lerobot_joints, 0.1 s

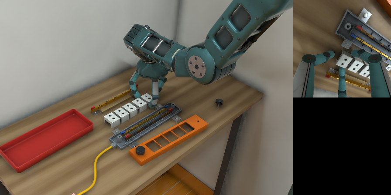R joints 2 19 65 -38 -83 -91, 483 -78 23, 0 4 -100, -4 100 4, 53, tips 0 -32 152, 32 19 153, -31 18 153. Torso joints 734. Base. Camera -174 577 733, 57 -56 -61, -67 -74 5
{"j1.pos": 2.5, "j2.pos": 19.0, "j3.pos": 65.4, "j4.pos": -37.8, "j5.pos": -82.6, "j6.pos": -90.6, "grip.pos": 36, "thumb_x.pos": 0.0, "thumb_y.pos": -32.4, "thumb_z.pos": 152.0, "index_x.pos": 32.1, "index_y.pos": 18.5, "index_z.pos": 152.8, "middle_x.pos": -30.7, "middle_y.pos": 17.7, "middle_z.pos": 152.6, "t1.pos": 734.2, "forward.pos": 0.0, "left.pos": 0.0, "turn_left.pos": 0.0}

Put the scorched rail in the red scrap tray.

{"j1.pos": 2.5, "j2.pos": 18.5, "j3.pos": 68.7, "j4.pos": -37.6, "j5.pos": -84.8, "j6.pos": -92.3, "grip.pos": 35, "thumb_x.pos": 0.0, "thumb_y.pos": -33.6, "thumb_z.pos": 152.0, "index_x.pos": 30.1, "index_y.pos": 17.2, "index_z.pos": 152.6, "middle_x.pos": -30.5, "middle_y.pos": 17.5, "middle_z.pos": 152.7, "t1.pos": 734.2, "forward.pos": 0.1, "left.pos": 0.0, "turn_left.pos": 0.0}
